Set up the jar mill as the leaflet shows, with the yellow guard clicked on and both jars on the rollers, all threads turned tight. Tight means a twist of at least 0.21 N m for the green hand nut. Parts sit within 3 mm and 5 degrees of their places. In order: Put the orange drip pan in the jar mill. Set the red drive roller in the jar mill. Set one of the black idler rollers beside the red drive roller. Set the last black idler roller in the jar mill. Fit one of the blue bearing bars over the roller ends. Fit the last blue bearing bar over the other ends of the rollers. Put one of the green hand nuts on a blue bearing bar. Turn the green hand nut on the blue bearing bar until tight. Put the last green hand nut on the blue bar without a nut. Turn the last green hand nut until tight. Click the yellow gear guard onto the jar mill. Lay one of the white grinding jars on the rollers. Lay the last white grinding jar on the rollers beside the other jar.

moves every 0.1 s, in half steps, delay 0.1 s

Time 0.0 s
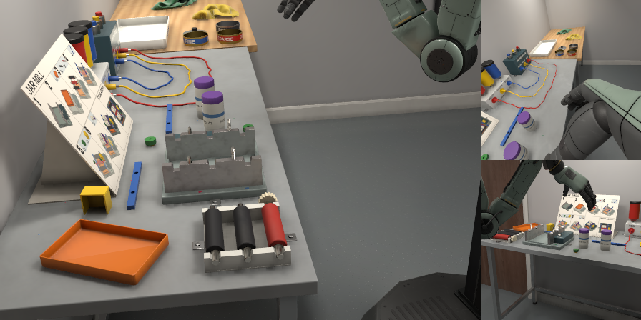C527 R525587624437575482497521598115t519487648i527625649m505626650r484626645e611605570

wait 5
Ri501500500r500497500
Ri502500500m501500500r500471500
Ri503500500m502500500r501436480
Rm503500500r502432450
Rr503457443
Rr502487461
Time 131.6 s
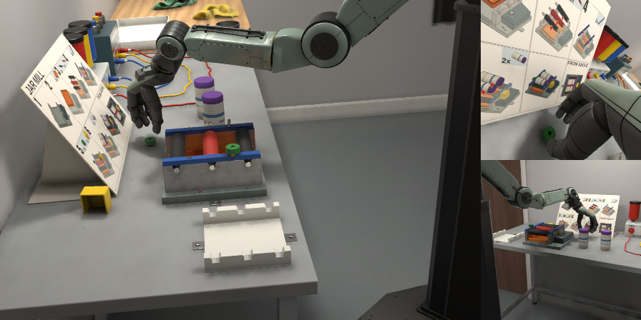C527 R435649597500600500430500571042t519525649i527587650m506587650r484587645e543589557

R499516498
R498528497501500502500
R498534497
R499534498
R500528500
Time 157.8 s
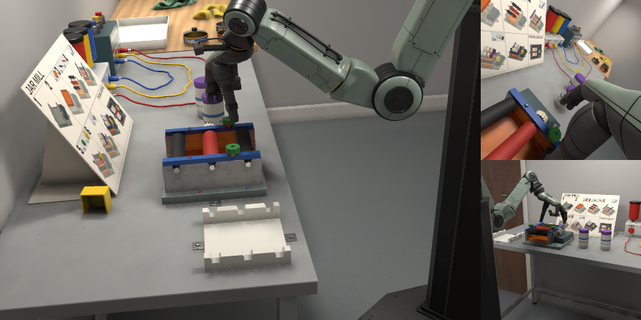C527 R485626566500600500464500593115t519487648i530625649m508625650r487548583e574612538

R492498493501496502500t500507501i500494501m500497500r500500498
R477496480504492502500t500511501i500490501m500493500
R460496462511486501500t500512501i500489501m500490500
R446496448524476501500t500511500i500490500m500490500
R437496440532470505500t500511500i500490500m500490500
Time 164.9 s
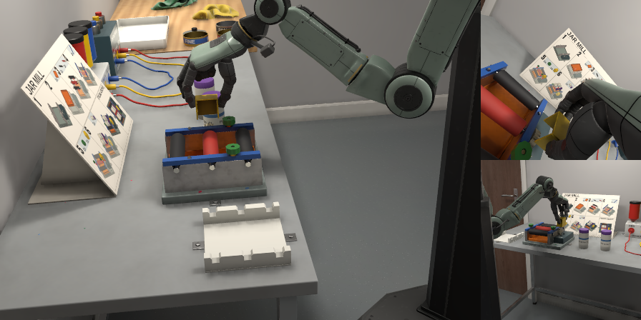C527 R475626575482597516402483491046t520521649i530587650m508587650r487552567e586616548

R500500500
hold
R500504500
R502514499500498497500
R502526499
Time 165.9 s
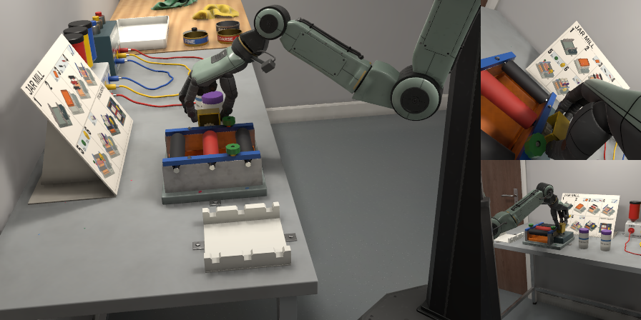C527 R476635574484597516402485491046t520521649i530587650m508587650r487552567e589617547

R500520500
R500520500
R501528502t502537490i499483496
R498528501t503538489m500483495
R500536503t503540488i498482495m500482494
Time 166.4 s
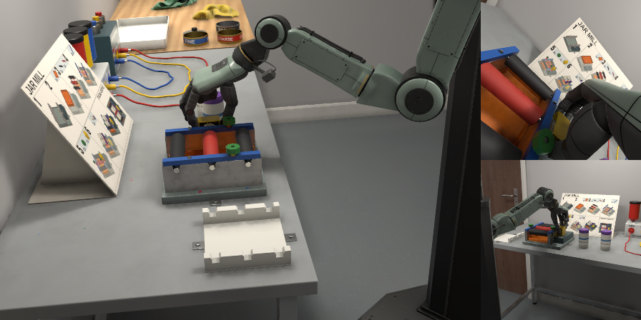C527 R475639574483597516402484491046t519521649i531586650m508587649r487552567e590617546

R498546501t504541488i498480495m499480494
R497550502t505544486i498479495m499479493
R497550505t506549483i498476494m499476492
R498544504t506550482i498476493
R500530503i497476493
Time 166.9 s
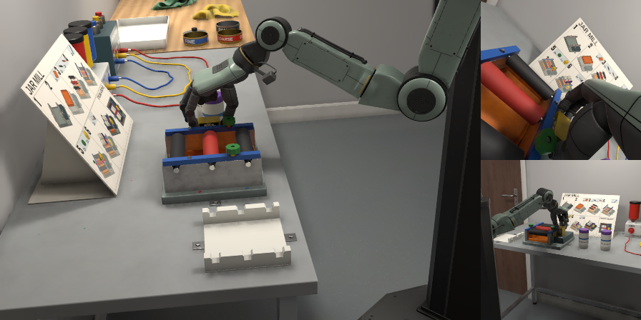C527 R475640574482597516402484491046t518522648i531586650m508587649r487552567e590617546

R500520503
R501510502t506548484i497476494m499477492
R501504502500500500500t505546485i498478494m499478493
Rt505543486i498479494m499479493
Rt504541488i498480495m499480494
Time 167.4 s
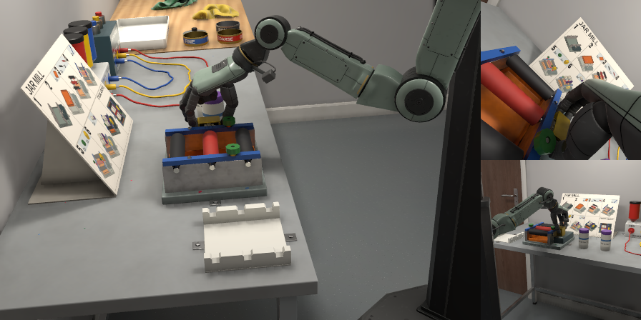C527 R475640574483597516402484490046t519522648i531586650m508587649r487552567e590617546

R501504502500500500500t504538489i498481495m499481494
Rt504537490i498482496m500482495
Rt503530493i499485497m500485496
Rt502523496i499489498m500489497
Rt501515498i499493499m500492498
R501498502t501512499i499494499m500494499
R501494502t501510499i499495499m500495499
R501490502t500508499i500496499m500495499
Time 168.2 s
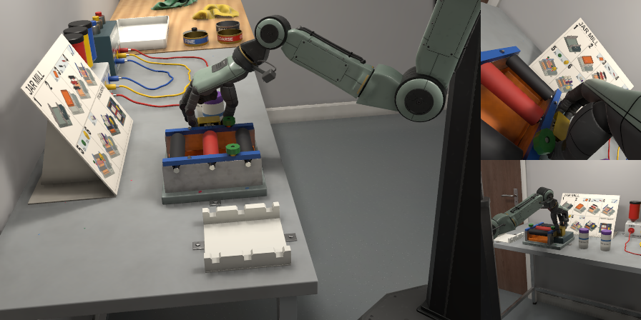C527 R475639574483597516402484490048t519521649i531587650m509588650r487552567e591617546

R501488502t500507499i500497499m500496499r500499502
Rt500506499r500499503
Rt500505500m499496499r500499504
R502492499i499497500m499497499r500499504
Rt500505500r500499503
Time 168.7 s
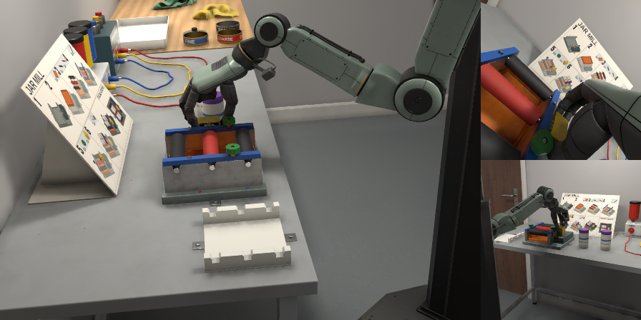C527 R475638574483597516402485490049t519520649i531588650m508588650r487551571e590617546

R503498500t500503500i500499500m500498500r500500501
R501502502t500500499i501500500m501500500r500501498
R501504502499500498500
Rt500499500i500501500m500501500
hold
Rt500498501i500502500m500501500
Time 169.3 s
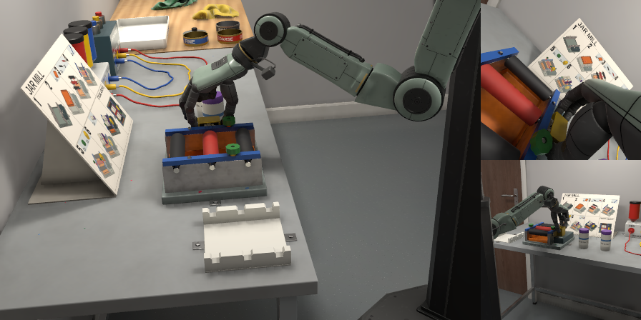C527 R475638574484597515402485490051t519519649i532589650m509590651r487551571e590617546

Rt500496500i500504500m500505500
Rt500494500i500508500m500508500r500498504
Rt500497499m499507499r500499506
Rr500499506
R500492497i499501500r500499505
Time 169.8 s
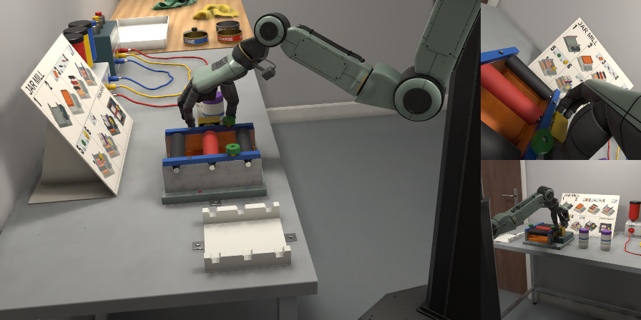C527 R476639574484597515402485490065t519514649i531597650m508598650r487549575e590617546

R503474495t500497500i499504500m500503500
R511456494506496501500t500496500i500505499m500504500
R516446495514490504500m500504500r500500501
R524448501523484507500i500502500
R533460512533476510500
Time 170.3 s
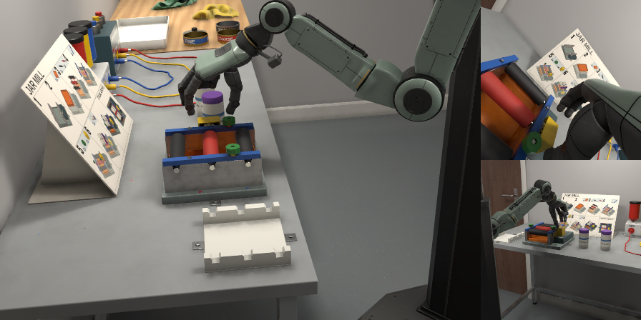C527 R478628574480596522403483484073t519510648i531602649m508602650r487548579e590617546

R540476525539472510500
R542490533540470512500
R540498538538470513500
R537506540537472512500
R531514539537474512500
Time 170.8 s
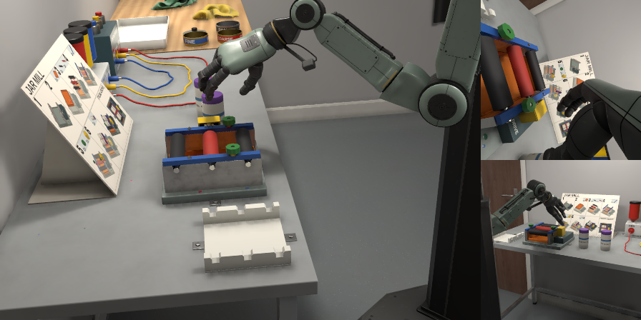C527 R488623583460580546413484452073t519510648i531603650m508603650r487548580e602619543

R524520537534476511500
R518522536533478510500
R513526536532478508500
R508528532529480508500
R498528527523484507500
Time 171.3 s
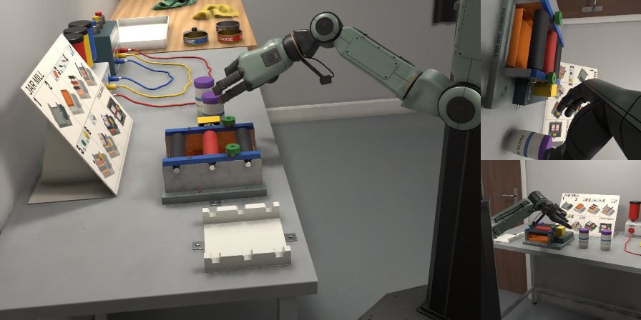C527 R493628593442558557428495431073t519510648i531602650m508603650r487548580e612620539

R496524518517488505500
R497512510
R500502503503500500500
hold
R500500497
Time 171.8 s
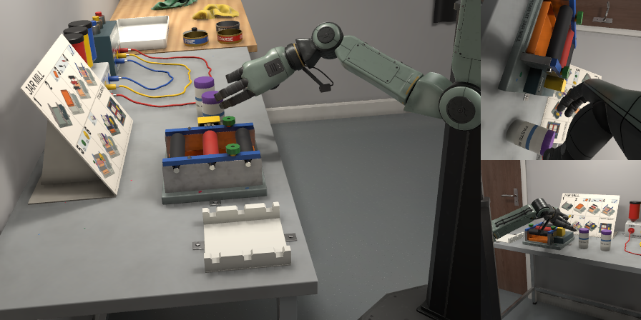C527 R492632597436550558433500426073t519510648i531602650m508603650r487548580e613620538

R494506502
R484520512500498500500
R473530521
R470534526
R468536528
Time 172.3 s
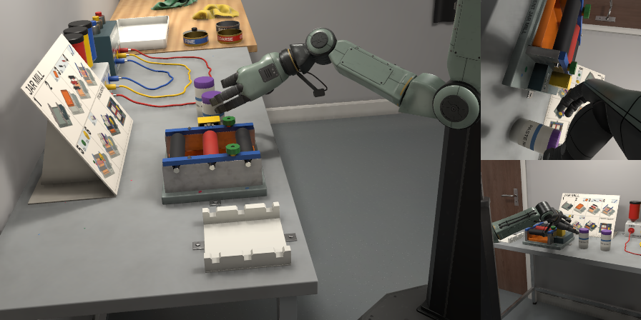C527 R488636600436550558433500425073t519510648i531602650m508603650r487548580e611620540

R468534528
R471532525
R478526520
R484520515
R487516513
